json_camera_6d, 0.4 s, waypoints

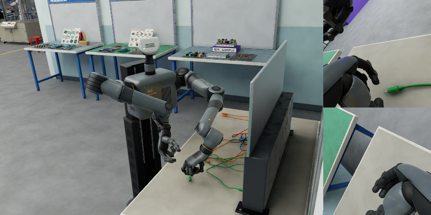R 60 214 1347, 65 46 -61, -48 86 15, 36, tips 17 21 123, 26 73 125, 6 73 125, -13 41 67. L 157 329 1452, 7 92 40, 95 -18 26, 14, tips 18 -25 108, 26 -68 109, 6 -43 75, -13 -40 67. Base. Camera 921, -6 -92 -39
{"right": {"position": [0.060, 0.214, 1.347], "rotation": [-0.591, -0.200, -0.782, -0.484, 0.863, 0.145], "gripper": 0.036, "thumb": [0.017, 0.021, 0.123], "index": [0.026, 0.073, 0.125], "middle": [0.006, 0.073, 0.125], "ring": [-0.013, 0.041, 0.067]}, "left": {"position": [0.157, 0.329, 1.452], "rotation": [-0.309, -0.357, 0.881, 0.948, -0.183, 0.259], "gripper": 0.014, "thumb": [0.018, -0.025, 0.108], "index": [0.026, -0.068, 0.109], "middle": [0.006, -0.043, 0.075], "ring": [-0.013, -0.040, 0.067]}, "base": [0.000, 0.000, 0.000]}

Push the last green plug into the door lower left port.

{"right": {"position": [0.057, 0.212, 1.345], "rotation": [-0.595, -0.205, -0.777, -0.490, 0.859, 0.149], "gripper": 0.036, "thumb": [0.017, 0.020, 0.124], "index": [0.026, 0.073, 0.124], "middle": [0.006, 0.073, 0.125], "ring": [-0.013, 0.040, 0.067]}, "left": {"position": [0.140, 0.349, 1.441], "rotation": [-0.261, -0.355, 0.898, 0.963, -0.166, 0.214], "gripper": 0.014, "thumb": [0.017, -0.025, 0.108], "index": [0.026, -0.068, 0.109], "middle": [0.006, -0.043, 0.075], "ring": [-0.013, -0.040, 0.067]}, "base": [0.000, 0.000, 0.000]}
